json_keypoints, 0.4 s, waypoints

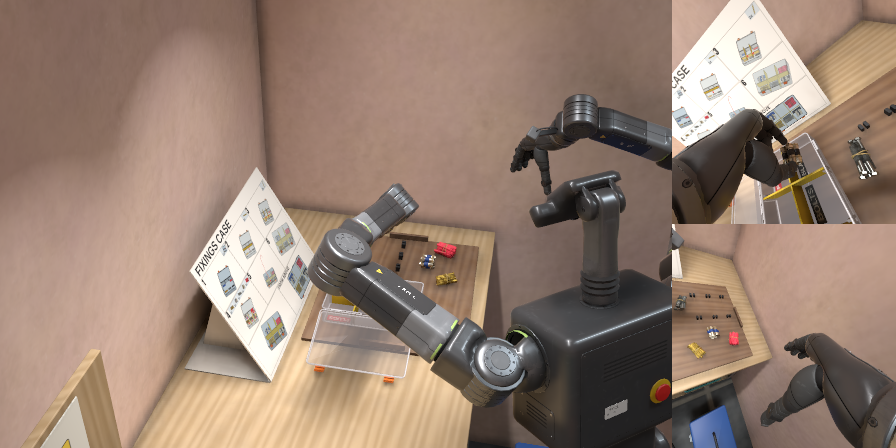R 501 -181 275, 0 0 -100, 100 0 0, 96, tips 15 -12 123, 21 106 124, 4 106 125, -13 107 122, -28 104 102. L 606 230 96, 2 3 -100, -63 -78 -4, 18, tips 15 -24 124, 15 -68 125, 7 -45 63, -10 -43 56, -22 -42 51. Camera -765 920 1221, 75 -36 -55, -44 -90 -1
{"right": {"points": [501.3, -181.5, 395.4, 443.0, -181.4, 275.5, 559.0, -181.4, 275.2], "thumb": [15.0, -12.0, 123.1], "index": [21.1, 105.6, 124.2], "middle": [4.0, 106.3, 125.3], "ring": [-12.5, 106.7, 121.6], "little": [-28.1, 104.4, 102.2]}, "left": {"points": [603.5, 226.1, 215.7, 594.4, 215.0, 95.1, 618.0, 244.2, 96.5], "thumb": [14.9, -23.9, 124.2], "index": [14.9, -68.4, 124.9], "middle": [6.7, -44.6, 63.0], "ring": [-10.0, -43.0, 55.8], "little": [-21.8, -41.9, 51.1]}}

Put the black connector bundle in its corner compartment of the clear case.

{"right": {"points": [501.9, -181.5, 395.1, 443.6, -181.4, 275.2, 559.6, -181.5, 274.9]}, "left": {"points": [605.0, 226.9, 179.8, 600.6, 221.6, 59.5, 614.7, 239.1, 60.3], "thumb": [16.1, -33.6, 122.3], "index": [16.2, -59.9, 122.9], "middle": [6.7, -44.7, 63.0], "ring": [-10.1, -43.2, 55.6], "little": [-21.2, -41.0, 51.8]}}
